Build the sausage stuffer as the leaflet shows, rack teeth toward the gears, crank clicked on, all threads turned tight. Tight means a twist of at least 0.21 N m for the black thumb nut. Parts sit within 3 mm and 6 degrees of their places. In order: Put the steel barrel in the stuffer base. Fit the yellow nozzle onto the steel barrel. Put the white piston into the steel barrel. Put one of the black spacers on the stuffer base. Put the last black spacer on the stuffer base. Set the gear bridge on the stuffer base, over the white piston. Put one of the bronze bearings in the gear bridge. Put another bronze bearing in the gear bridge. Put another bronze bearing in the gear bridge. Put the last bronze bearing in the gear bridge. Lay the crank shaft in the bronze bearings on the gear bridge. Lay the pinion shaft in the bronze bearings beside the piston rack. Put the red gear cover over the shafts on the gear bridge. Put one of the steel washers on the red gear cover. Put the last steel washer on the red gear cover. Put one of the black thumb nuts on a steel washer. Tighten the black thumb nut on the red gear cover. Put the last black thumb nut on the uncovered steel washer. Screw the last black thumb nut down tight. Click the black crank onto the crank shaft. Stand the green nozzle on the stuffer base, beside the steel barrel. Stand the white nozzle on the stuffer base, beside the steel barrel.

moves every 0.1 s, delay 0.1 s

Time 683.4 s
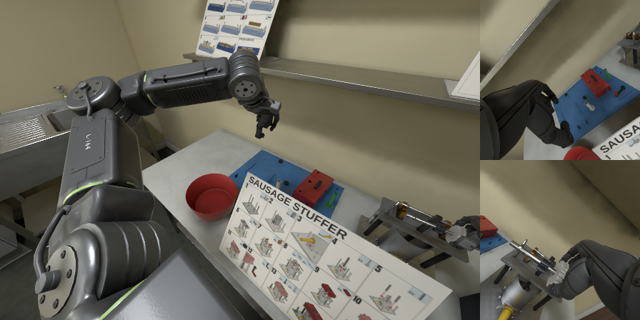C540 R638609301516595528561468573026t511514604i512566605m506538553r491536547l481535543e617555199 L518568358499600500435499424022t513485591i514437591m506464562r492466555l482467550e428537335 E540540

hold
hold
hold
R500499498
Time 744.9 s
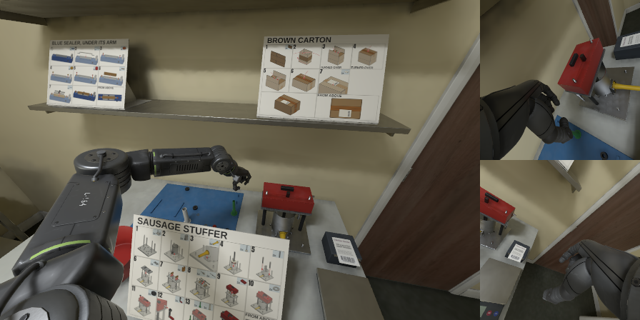C532 R612571291500600500550500587038t513505605i513574605m506536562r491534555l482533550e623548199 L501616384500600500429501429015t514480590i514441591m505463563r491466555l482467550e422557328 E530531

B498506498
B496508497
B492518493
B487530489
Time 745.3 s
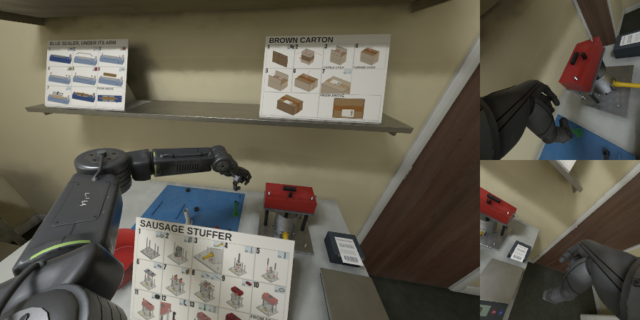C531 R612572290499600500550500586038t513505605i513574605m506536562r491534555l482533550e621548199 L500616384500600500429500429015t514480590i514441591m505463563r491466555l482467550e420557329 E530531

B483540487
B479548484
B477554481
B476559480
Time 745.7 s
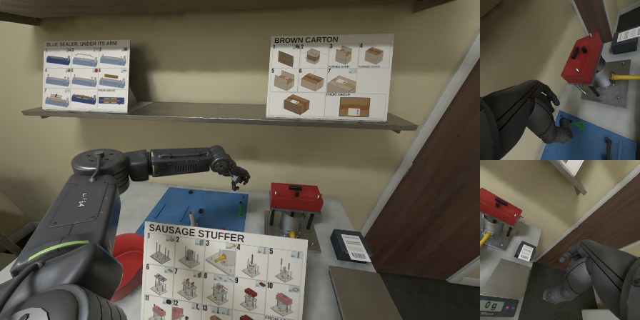C531 R611571291499600501550500587038t513505605i513574605m506536562r491534555l482533550e620548200 L499616384500600500429500429015t514480590i514441591m505463563r491466555l482467550e419557328 E530531

B475561479
B474561479
B475559479
B477555481
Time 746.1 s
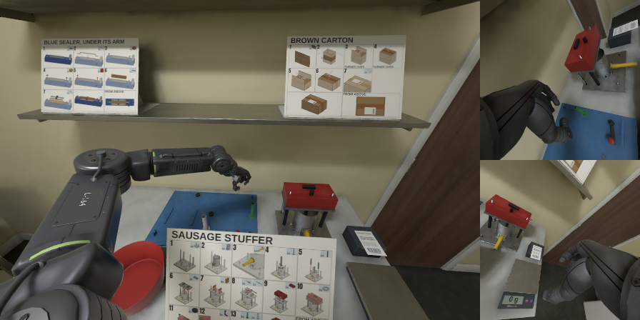C532 R612571291499600500550500587038t513505605i513574605m506536562r491534555l482533550e621548200 L500616384500600500429500429015t514480590i514441591m505463563r491466555l482467550e420557328 E530531

B479549483
B482542486
B486533488
B491522492
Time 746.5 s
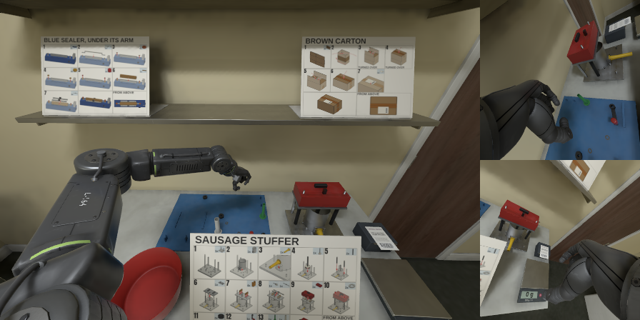C531 R612571291500600500550500587038t513505605i513574605m506536562r491534555l482533550e623548200 L501616384501600500429501429015t514480590i514441591m505463563r491466555l482467550e422557329 E530531

B495511496
hold
hold
hold
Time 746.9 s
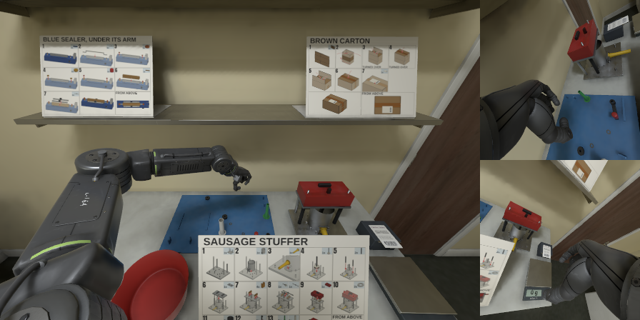C532 R613571291500600500550500587038t513505605i513574605m506536562r491534555l482533550e622548199 L501616384500600500429500429015t514480590i514441591m505463563r491466555l482467550e422557328 E530531

hold
hold
R497499499 L497500499
R499504499e500504502 L499504499e502505501
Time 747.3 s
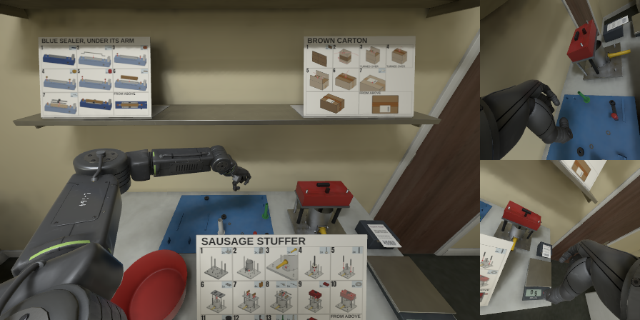C531 R612571291499600501550500587038t513505605i513574605m506536562r491534555l482533550e621548200 L500616384500600500429500429015t514480590i514441591m505463563r491466555l482467550e420557328 E530531

R501511499e500511502 L501511499e502512501
R501520499e500520502 L501519499e502520501
R500528499e500527501 L500527499e502527501
R499534499e500532500 L499534499e502531501
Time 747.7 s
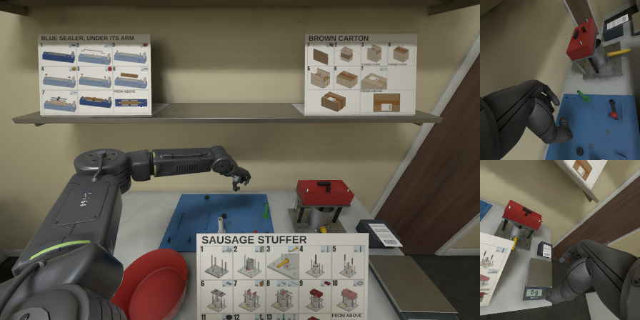C531 R612571291499600500550500587038t513505605i513574605m506536562r491534555l482533550e621548200 L500616384500600500429500429015t514480590i514441591m505463563r491466555l482467550e420558329 E530531

R499535499e500532500 L499535499e502533501
R499533498e500532501 L499533499e502532501
R499531498e500531501 L500531498e502532501
R499530498e500531502 L500529498e501531501
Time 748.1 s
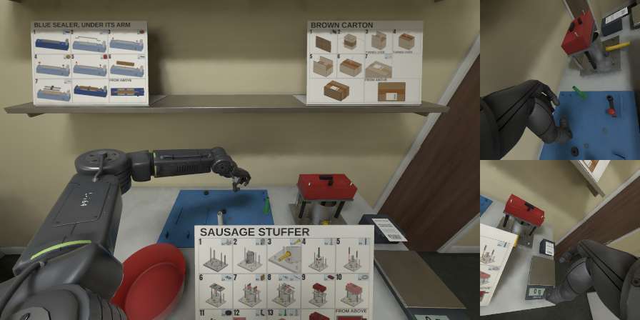C532 R612573291499600500550500586038t513505605i513574605m506536562r491534555l482533550e621548199 L500617384500600500429500429015t514480590i514441591m505463563r491466555l482467550e421558329 E530531

R499529499e500530502 L500529498e502530501
R499529499e500530502 L499529499e501530501
R499527499e500529502 L499527499e501530501
R500523499e500527503 L499522499e501528500
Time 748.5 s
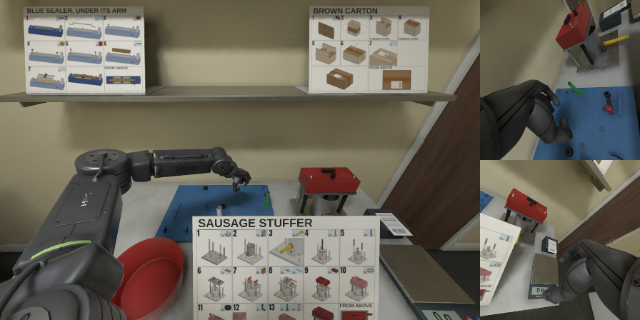C531 R612573291499600501550500587038t513505605i513574605m506536562r491534555l482533550e621548199 L500617384500600500429500429015t514480590i514441591m505463563r491466555l482467550e421558329 E530531

R500515499e500519503 L500514499e501520500
L500507499
hold
hold
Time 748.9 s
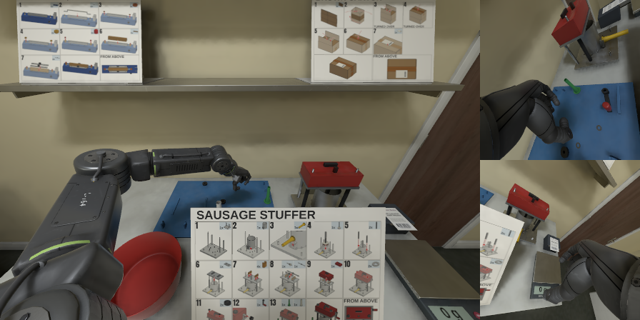C532 R612571291499600500550500587038t513505605i513574605m506536562r491534555l482533550e621548200 L500616384500600500429500429015t514480590i514441591m505463563r491466555l482467550e420558328 E530531

hold
L500514499
L500529498
L501547498
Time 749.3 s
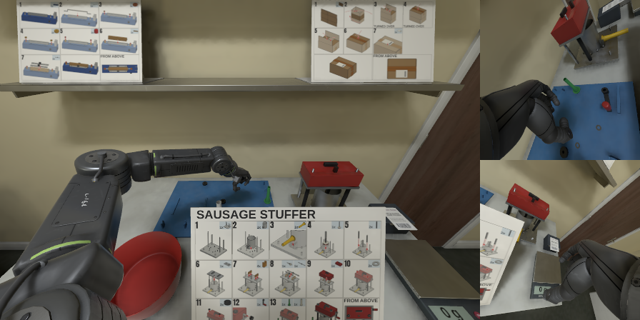C531 R612571291499600501550500587038t513505605i513574605m506536562r491534555l482533550e621548200 L500618384500600500429500429015t514480590i514441591m505463563r491466555l482467550e421558329 E530531

L501559497
R499499499 L501567497e516524506
L501569496500500500500e519526506
L501563497e519525505
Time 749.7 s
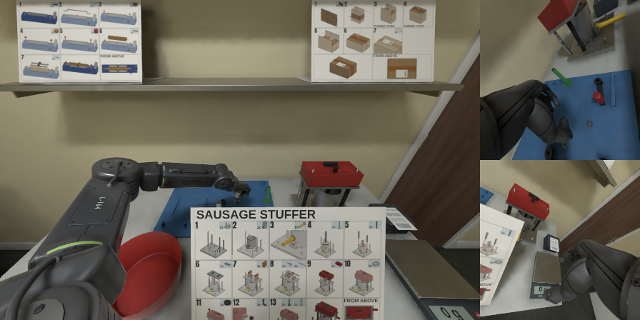C531 R612571291499600500550500587038t513505605i513574605m506536562r491534555l482533550e621548200 L501637383500600500429500429015t514480590i514441591m505463563r491466555l482467550e424564330 E530531

L500552497e516523503
L500534498
L500517498
hold
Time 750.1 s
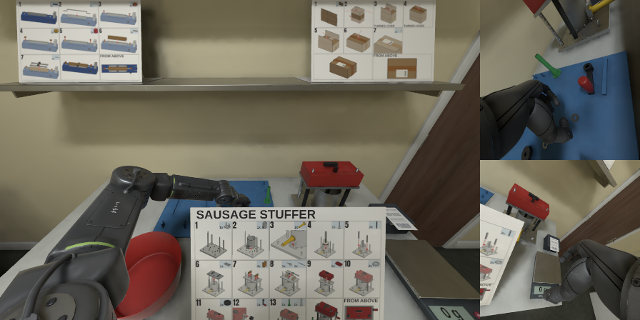C532 R612571291499600500550500587038t513505605i513574605m506536562r491534555l482533550e621548200 L501652383500600500429500429015t514480590i514441591m505463563r491466555l482467550e429571331 E530531

hold
L499500499
hold
hold
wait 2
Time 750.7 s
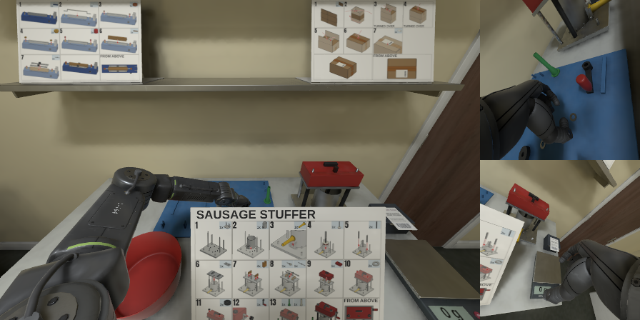C531 R612571291499600500550500587038t513505605i513574605m506536562r491534555l482533550e621548200 L501654383500600500429500429015t514480590i514441591m505463563r491466555l482467550e429572331 E530531

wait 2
L500509499
L500518499
L500524499
L499522499
L499515499
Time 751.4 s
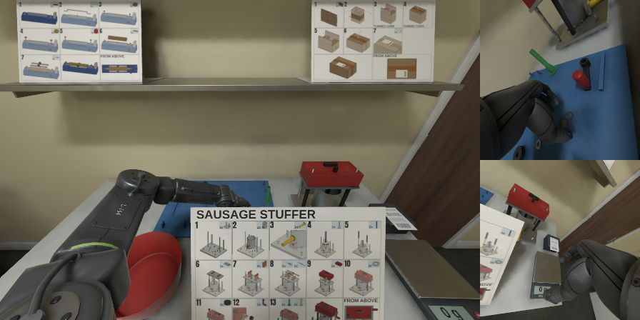C531 R612571291499600501550500587038t513505605i513574605m506536562r491534555l482533550e621548200 L501658383500600500429500429015t514480590i514441591m505463563r491466555l482467550e431575331 E530531

hold
hold
hold
hold
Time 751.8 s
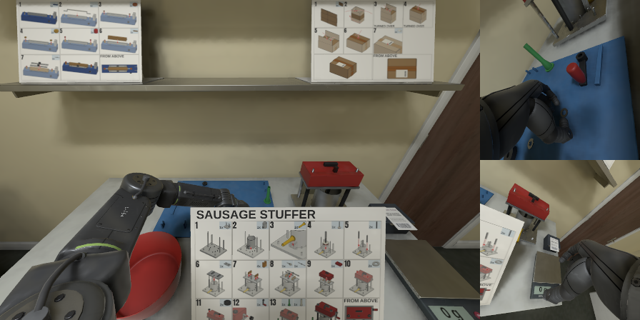C531 R612571291499600501550500587038t513505605i513574605m506536562r491534555l482533550e621548200 L501662383500600500429500429015t514480590i514441591m505463563r491466555l482467550e432577331 E530531

hold
L500501499
L500502499
L500504499
L500505499
L500505499
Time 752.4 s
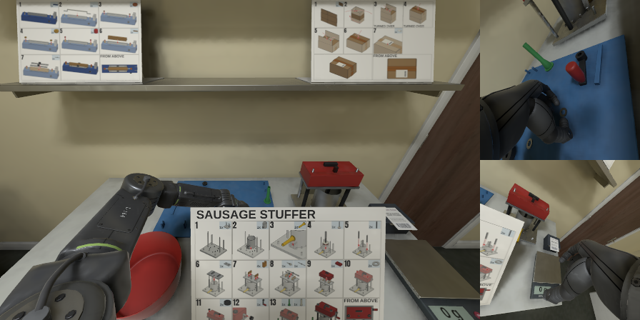C531 R612571291499600500550500587038t513505605i513574605m506536562r491534555l482533550e621548200 L501663383500600500429500429015t514480590i514441591m505463563r491466555l482467550e433577331 E530531

L500504499
L500503499
L500499499i499499501
hold
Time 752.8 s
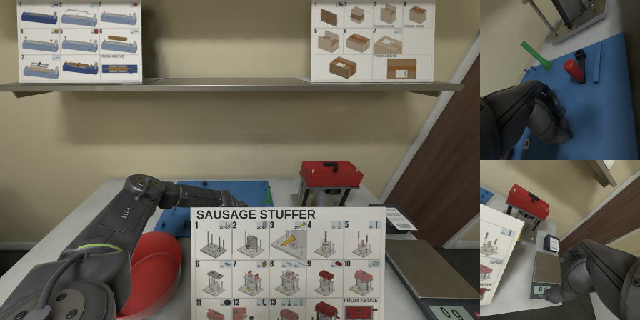C531 R612571291499600501550500587038t513505605i513574605m506536562r491534555l482533550e621548200 L501664383500600500429500429015t514480590i515442591m505463563r491466555l482467550e433578331 E530531

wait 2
Li499499501
hold
L499500499t500499500i500501501
Lt501495500i501504500
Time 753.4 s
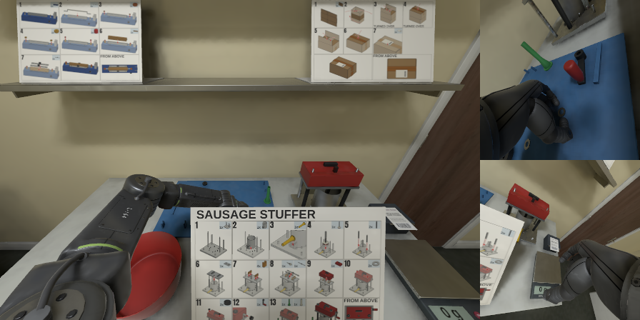C531 R612571291499600501550500587038t513505605i513574605m506536562r491534555l482533550e621548200 L501664383500600500429500429015t514480590i514442591m505463563r491466555l482467550e433578331 E530531

Li501505500
Li500505500
Lt500498500i500504500
Li500504500
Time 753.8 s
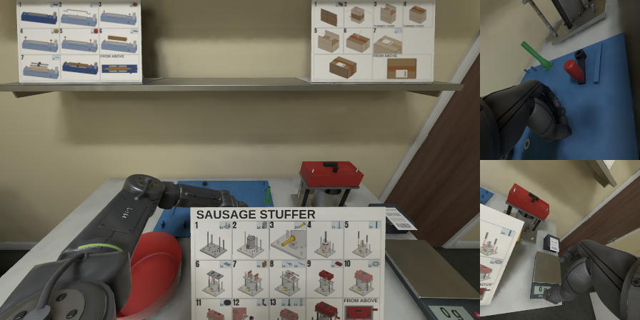C531 R612571291499600500550500587038t513505605i513574605m506536562r491534555l482533550e621548200 L501664383500600500429500429008t515475590i515447591m505463563r491466555l482467550e433578331 E530531

Lt500498500i501504500
Lt500497500i501504500
Lt500497500i500504501
Lt500501500i499500500
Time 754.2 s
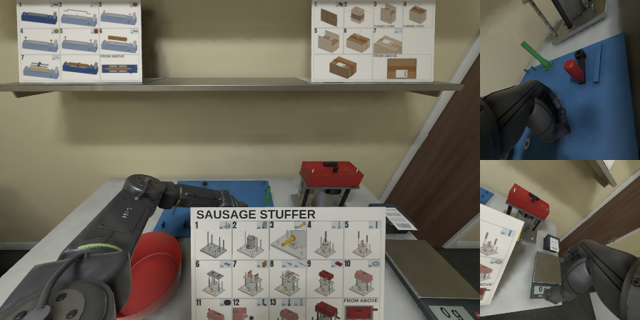C531 R612571291499600501550500587038t513505605i513574605m506536562r491534555l482533550e621548200 L501664383500600500429500429004t515474591i516450591m505463563r491466555l482467550e433578331 E530531

Lt500498498i500502498m500500498r500500499l500500499
Lt501496498i501503498m500500497r500500497l500500498
Li501504498
L500500498m500500497l501500498
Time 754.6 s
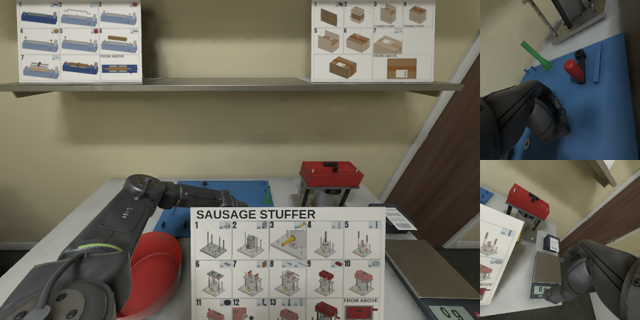C531 R612571291499600500550500587038t513505605i513574605m506536562r491534555l482533550e621548200 L501664383500600500429500429004t515474590i515451591m505463561r491467553l482467548e433578331 E530531

Lr500500498l501500498
Li500504499m500500497r500500498
L499501499r500500498l500500498
hold
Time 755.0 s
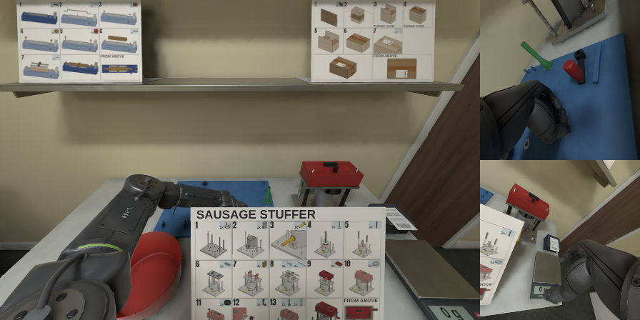C531 R612571291499600501550500587038t513505605i513574605m506536562r491534555l482533550e621548200 L501664383500600500429500429004t515474590i515451591m505463557r491467551l483467546e433578331 E530531

Lm500500498r500499498l500499499
L499501499
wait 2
L499496499t500496498m500499499r500499499l500499499
L499493499
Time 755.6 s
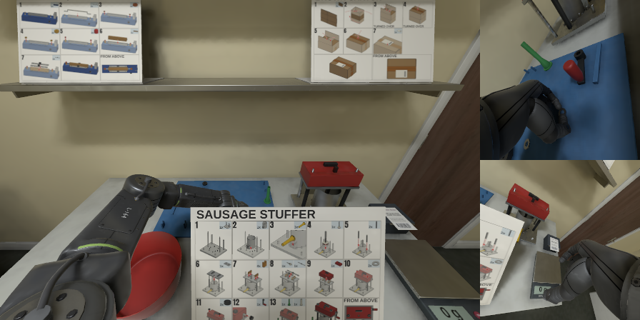C531 R612571291499600501550500587038t513505605i513574605m506536562r491534555l482533550e621548200 L501664383500600500429500429004t515474590i515451591m505463555r492466549l482466545e433578331 E530531

L499489499
L500487499
L500486499
L500487499t500497499i501503498
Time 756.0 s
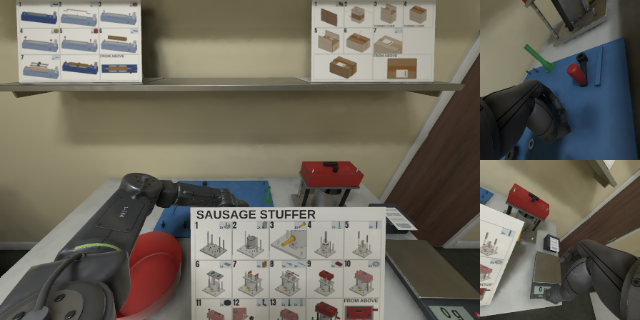C532 R612571291499600500550500587038t513505605i513574605m506536562r491534555l482533550e621548200 L501661383500600500429500429005t515474590i515451592m505462554r492465548l482465544e432577331 E530531

L500490499t500498499m500501501r500500501l500500501
Lm500501502
Lr500500502l500501502
Lt500497499i500502499m500500502
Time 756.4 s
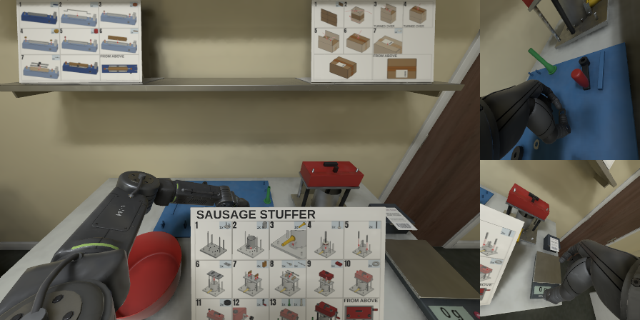C531 R612571291499600500550500587038t513505605i513574605m506536562r491534555l482533550e621548200 L501658383500600500429500429004t515474590i516451591m505463556r492465549l482465545e431575331 E530531

hold
hold
hold
hold
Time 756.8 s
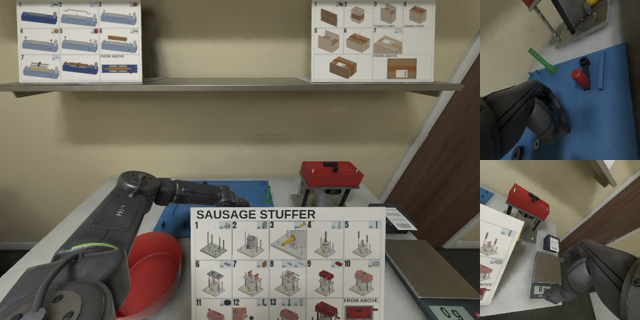C531 R612571291499600500550500587038t513505605i513574605m506536562r491534555l482533550e621548200 L501658383500600500429500429004t515474590i515451591m505463557r492465551l482466546e431575331 E530531

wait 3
L501489506500497500500
L503477514500493500500
L505462524500489500500
L507452531500486500500
L508446535500484500500e515479507
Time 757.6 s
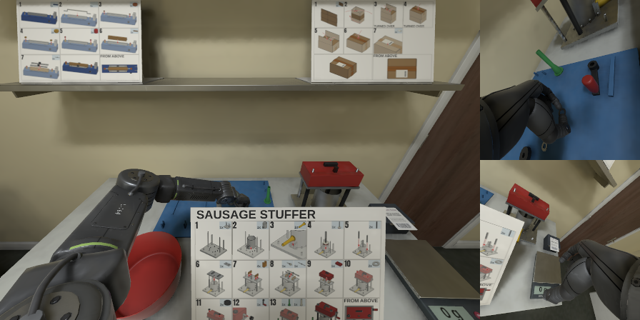C532 R612571291499600500550500587038t513505605i513574605m506536562r491534555l482533550e621548200 L502652387500600500434500425004t515474590i515451591m505463557r492465551l482466546e431573332 E530531

L509443536500482500500e520476508
L509441534500481500500
L509439529501481501500
L508436521501480501500
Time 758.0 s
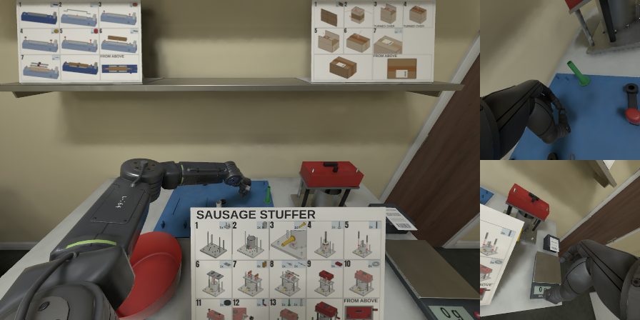C532 R612571291499600500550500587038t513505605i513574605m506536562r491534555l482533550e621548200 L505635398500600499449500414004t515474590i515451591m505463557r492465551l482466546e436566334 E530531

L507433513501480500500t500497499i501503499
L507432502500479500500t500496499i501504499
L506432494500479500500m500500499r500500499l501500499e510467500
L505432487500479501500t500495499i500505498
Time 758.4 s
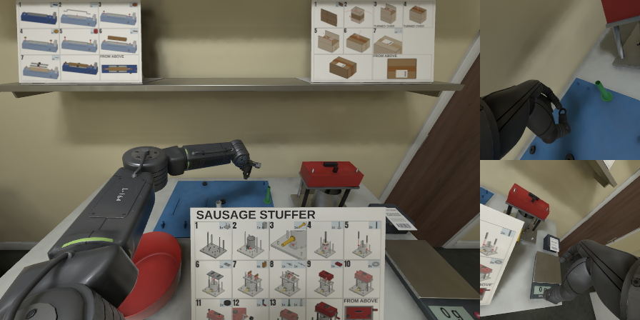C532 R612572290499600500550500587038t513505605i513574605m506536562r491534555l482533550e621548199 L507614404500600500470500405004t515474591i516451592m505463557r492465551l482466546e441558335 E530531

L505434483500479501500t500495498m500500498r500499498l500499499
L504441483500482501500t501494498l500499499
L503452485500485500500i501505497e512470497
L502469490500490500500m500500499e510477497
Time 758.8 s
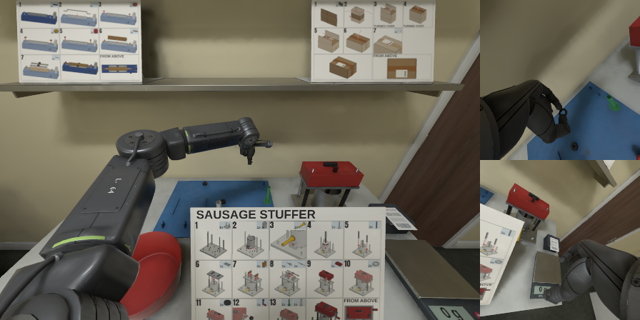C531 R612571291499600500550500587038t513505605i513574605m506536562r491534555l482533550e621548200 L509593400500600500492500400004t514474591i515451592m505463555r492464549l482466545e443548335 E530531

L501483495
hold
L499498499
hold
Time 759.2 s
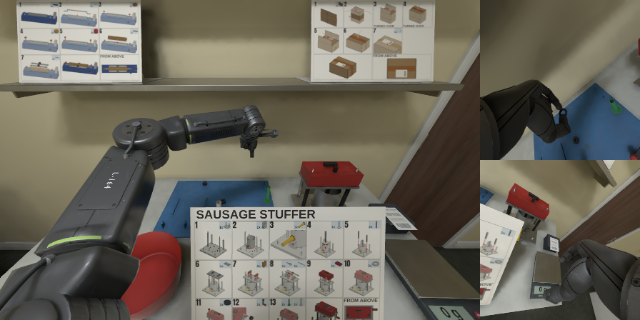C531 R612571291499600500550500587038t513505605i513574605m506536562r491534555l482533550e621548200 L510585398500600500501500400004t515474591i515452592m505463554r492464549l482465544e445542334 E530531

hold
B502496497
B507485490
B513470481
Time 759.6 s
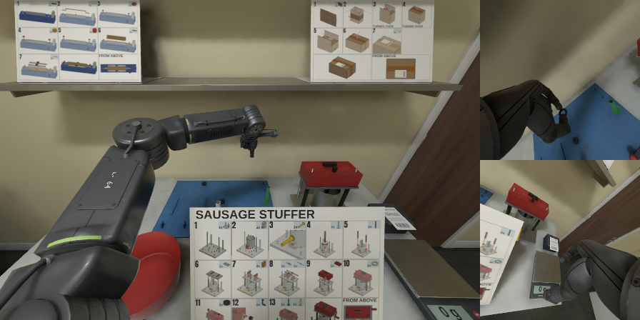C532 R612571290500600500550500587038t513505605i513574605m506536562r491534555l482533550e622548200 L510585398500600500501500400004t515474591i515452592m505463554r492464549l482465544e445542333 E530531

B517461475
B517460474
B514469480
B508483489
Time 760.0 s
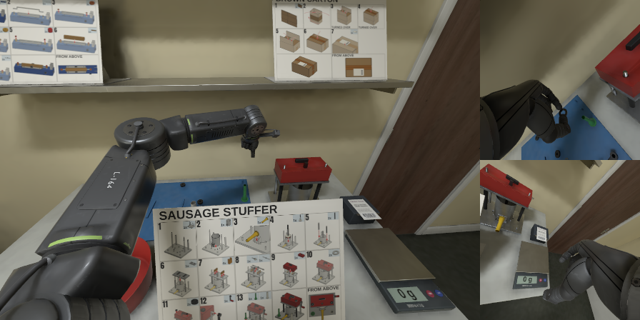C532 R612572291499600500550500586038t513505605i513574605m506536562r491534555l482533550e617548201 L510585397499600500501500400004t515474591i515452592m505463554r492464549l482465544e440542334 E530531

L487499500500500499500 B506490493
B512484487
B520472478
B525465473
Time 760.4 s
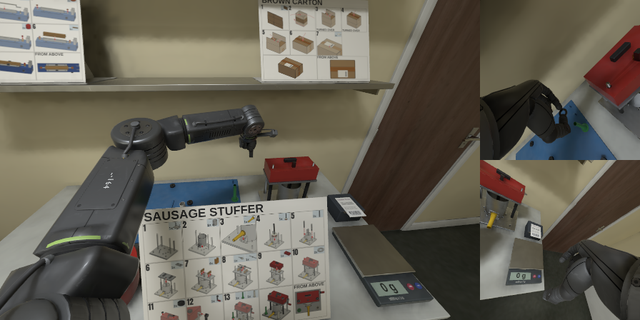C531 R612570291501600501550499587038t513505605i513574605m506536562r491534555l482533550e624548201 L511585398501600500501500400004t515474591i515452592m505463554r492464549l482465544e446542333 E530531

B525465474
B519474481
B509487491
B508492493
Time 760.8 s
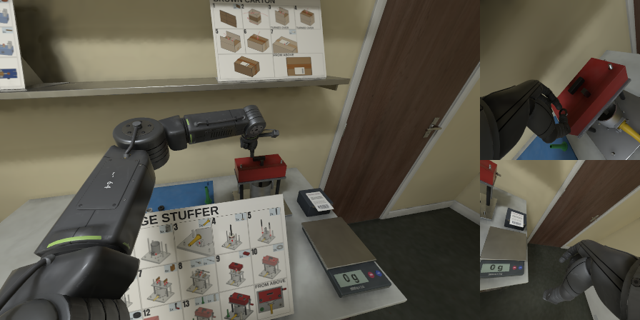C532 R610573290498600500550501587038t513505605i513574605m506536562r491534555l482533550e615548200 L508585397498600500501500400004t515474591i515452592m505463554r492464549l482465544e438542333 E530531

B516484486
B526474478
B531469474
B529470476
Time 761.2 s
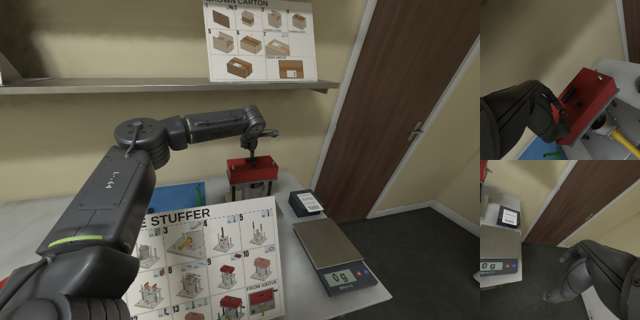C531 R613570291501600501550499587038t513505605i513574605m506536562r491534555l482533550e623548201 L512585398501600500501500400004t515474591i515452592m505463554r492464549l482465544e446542333 E530531

B520479484
hold
hold
hold
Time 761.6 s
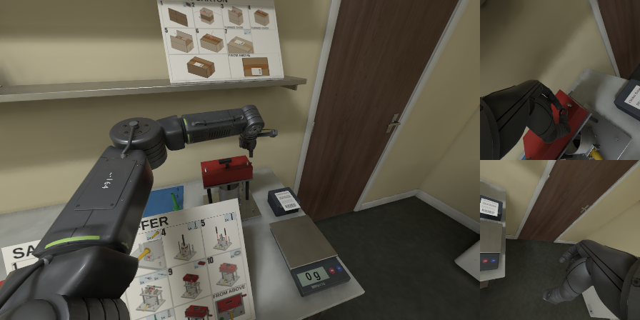C532 R610572290499600501550500587038t513505605i513574605m506536562r491534555l482533550e618548199 L508585397499600500501500400004t515474591i515452592m505463554r492464549l482465544e440542333 E530531

hold
hold
hold
hold
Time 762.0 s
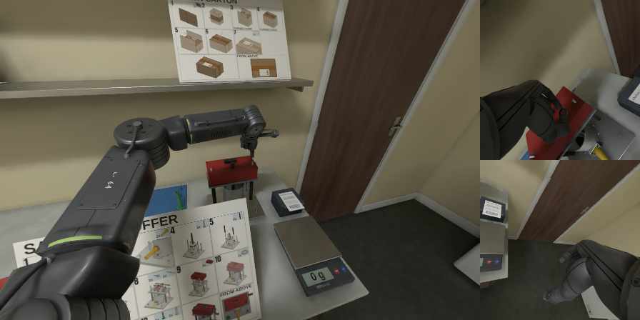C532 R612572291499600500550500587038t513505605i513574605m506536562r491534555l482533550e621548200 L510585398499600500501500400004t515474591i515452592m505463554r492464549l482465544e445542334 E530531

hold
hold
hold
hold
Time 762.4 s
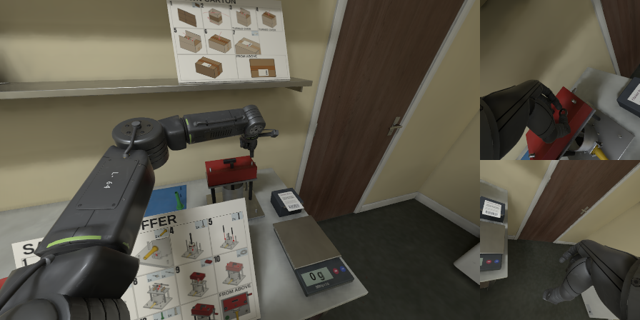C531 R612571290500600501550500587038t513505605i513574605m506536562r491534555l482533550e622548200 L510585397500600500501500400004t515474591i515452592m505463554r492464549l482465544e445542334 E530531

hold
hold
L500513513e511505502
L502528527e523513505
